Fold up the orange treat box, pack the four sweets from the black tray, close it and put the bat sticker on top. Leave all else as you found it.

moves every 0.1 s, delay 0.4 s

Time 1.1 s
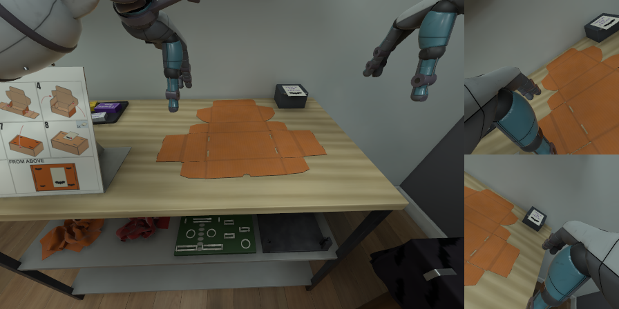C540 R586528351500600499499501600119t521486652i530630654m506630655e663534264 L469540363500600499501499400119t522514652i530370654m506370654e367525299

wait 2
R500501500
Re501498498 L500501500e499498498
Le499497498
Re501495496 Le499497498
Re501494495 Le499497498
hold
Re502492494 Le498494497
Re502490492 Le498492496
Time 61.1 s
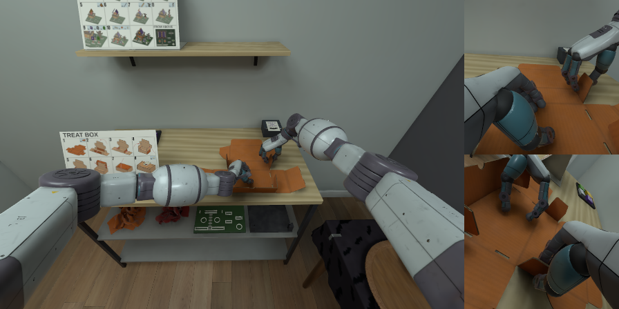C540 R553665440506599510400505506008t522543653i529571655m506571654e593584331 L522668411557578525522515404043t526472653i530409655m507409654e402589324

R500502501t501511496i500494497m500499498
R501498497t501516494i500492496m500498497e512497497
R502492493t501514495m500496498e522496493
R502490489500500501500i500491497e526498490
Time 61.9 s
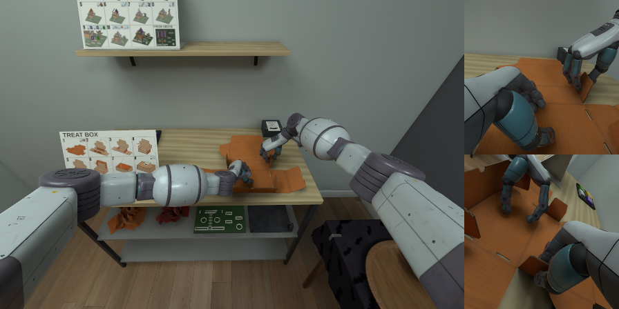C540 R553663438506599511400505506000t521548652i530567654m505568654e598583329 L523668411557578525522515404043t526473653i530409655m507409654e402589323

R501498483497499504500
R501502482497500505500
R501505483497500505500t506513495
R502509486497500504500
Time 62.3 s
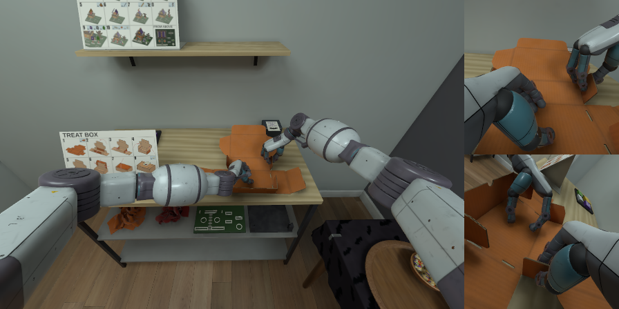C540 R553659433503599511400502506000t520548652i530566654m506567654e607583325 L523668411557578525522515403043t525473653i530409655m507410654e401589324

R501513490496499503500
R501516495496499503500
R501520499497500504500e495507500
R502523501498500504500
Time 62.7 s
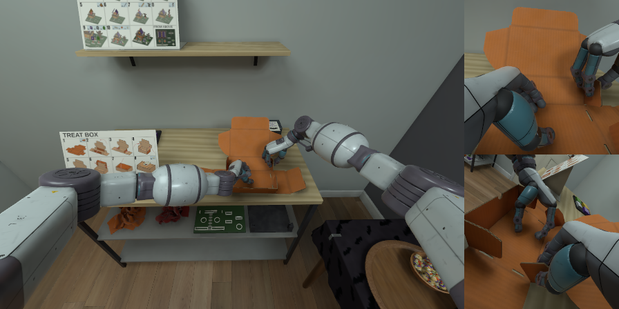C540 R553658425497600508400496505000t519548652i530566654m506567654e614586320 L523668411557578525522515403043t525473653i530409655m507410654e402589324

R502523502499500503500
R502523503500500503500
R502523503500500503500t501512497i499490496
R502518503
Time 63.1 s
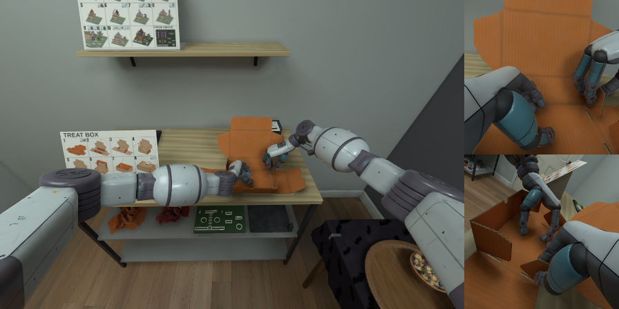C540 R553662422491600505401491505000t522548652i530566654m506567654e614588319 L523668411557578525522515404043t526472653i530409655m507409654e402589324

Rt499512496i499490496
hold
R501513503
hold
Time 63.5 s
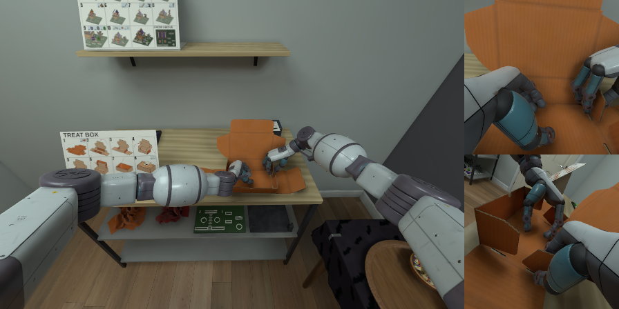C540 R553668422486599504401486505000t524549652i530567655m506567654e611592319 L523668411557578525522515404043t526472653i530409655m508409654e402589324

R501509503
R501505502
R501502502
R501499502
R501499500
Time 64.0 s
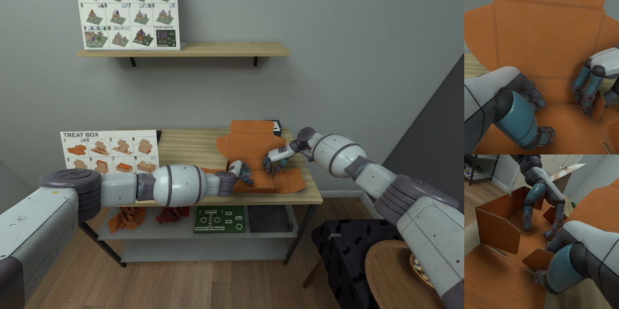C540 R554668422486599504401486505000t524550652i530567655m506568654e611592319 L523668411557578525522515404042t526472653i530409655m508409654e402590325

R500502499
R500506498
R500509499
R501512499
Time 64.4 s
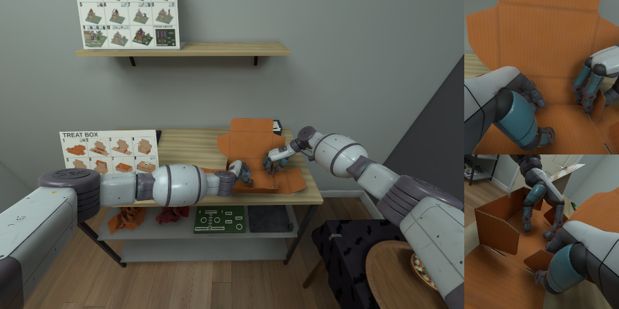C540 R554667421486599504401486505000t523549652i529567655m506568654e612592318 L523668411557578525522515404043t526473653i530409655m508410654e401589324

R501514500
R501514500
hold
hold
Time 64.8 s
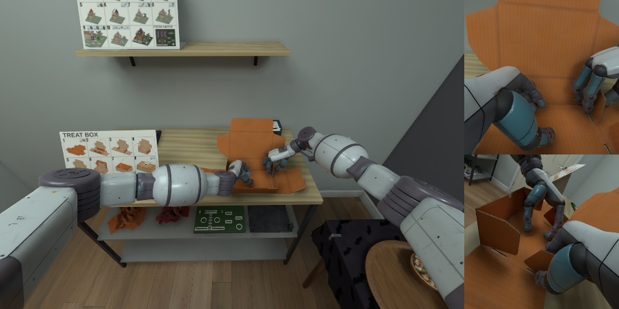C540 R554667421486599505401486505000t522549652i529567655m506568654e613592318 L523668411557578525522515404043t525473653i530409655m507410654e401589324

R500512501t501514495i500488495 L500507501e501498502
R500511501t503522492i500483493m500492497 L499497500t496503500i500499500m499499500e498492504
Rt503523491i500482492m500491496 L496480499t496505500i500498500m499499500e490484503
Ri499482492 L491462497i500498500m499498500e482475502
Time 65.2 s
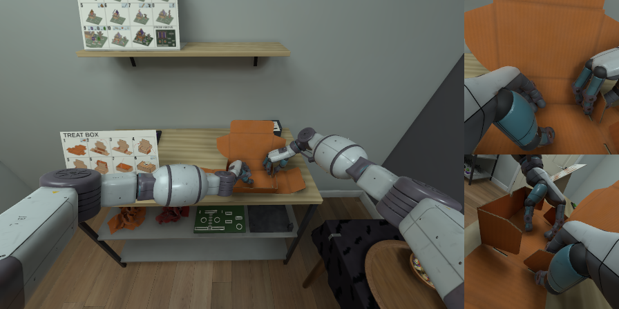C540 R554668421486599505401486505000t522550651i529567655m506568654e612593318 L523668411557578525522515404043t525472653i530409655m507409654e402589324

L488454494500500499500e477472499
R500511499 L484460491501501497500i500499500e473479492
L477474489505503491500e463501477
L471488488509505486500e457523461
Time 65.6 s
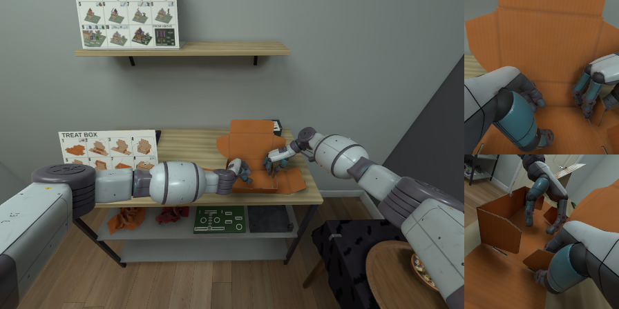C540 R554668420486599504401486505000t523551651i532567655m506568654e613592317 L521662409557578525522515404047t522476653i530408655m506408654e399586324

L470501488510506485500e462535456
L474502491510505485500e471535459
L478506491509505486500e478540457
L482507492508505488500e486542458
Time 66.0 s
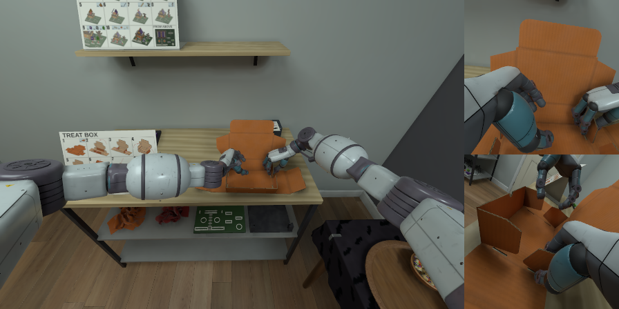C540 R553668420486599505401486505000t523551651i530567655m505568654e612592317 L513645405564572528522518404050t521477653i530407655m506407654e386578320

L486506495506503491500e493534466
L490505497504502493500e497527475
L493505498503502494500e500525478
L493506498503501495500
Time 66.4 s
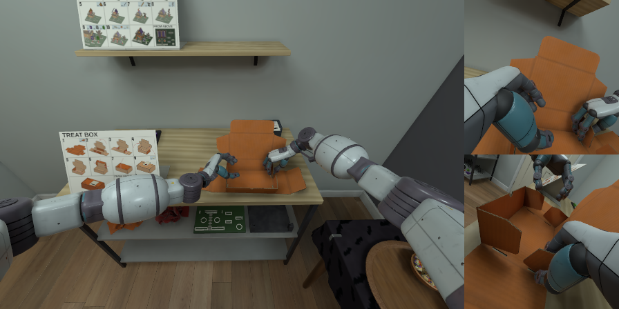C540 R554668420486599505401486505000t523551651i530567655m505568654e613592317 L503644401579553532519528406050t521477653i530407655m506407654e373592302

L493504498503501495500
L493504498503502495500
L493504498503502495500
L498501498503502494500e516540468
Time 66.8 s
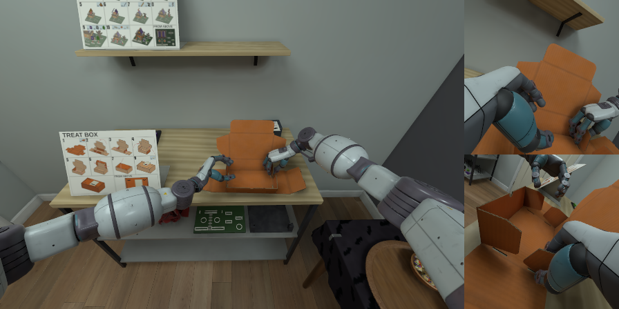C540 R554668420486599505401486505000t523551651i530567655m505568654e613592317 L499644399584544532519533407050t521477653i530407655m506407654e371603291

L498500498503502494500
L491505498502501496500
L490507499501499498500
hold
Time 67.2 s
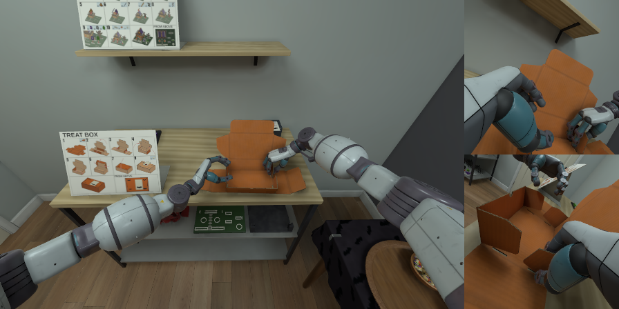C540 R554668421486599505401486505000t523551651i530567655m505568654e613592317 L496644398588536532518536408050t521477653i530407655m506407654e373614281

hold
hold
hold
hold
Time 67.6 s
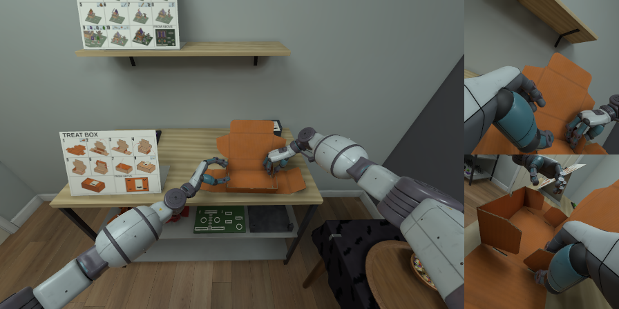C540 R554668421486599505401486505000t522551651i530567655m505568654e612592317 L493645397590531531519537409050t521477653i530407655m506407654e381631267

L501503502
hold
L501503502
hold
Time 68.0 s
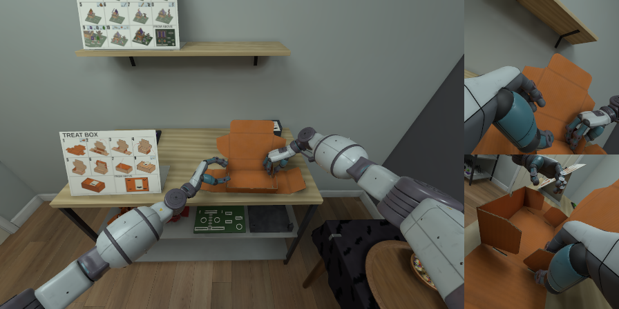C540 R554668421486599505401486505000t522551651i530567655m505568654e612592317 L493645397590531532519537409050t521477653i530407655m506407654e382632266

hold
L500502502
L500506503
L499511504
